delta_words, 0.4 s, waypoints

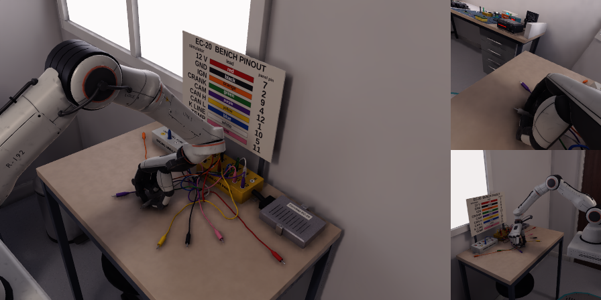R -180 778 824, -19 95 -25, -80 0 60, 4, tips 24 48 155, 25 86 157, 9 62 106, -14 57 94, -30 56 85. Base. Camera 778, 4 57 82, 100 -6 0

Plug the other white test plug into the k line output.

R down 4 close 2t500502499i501497499m500500499r500501499l500500499 B500500500
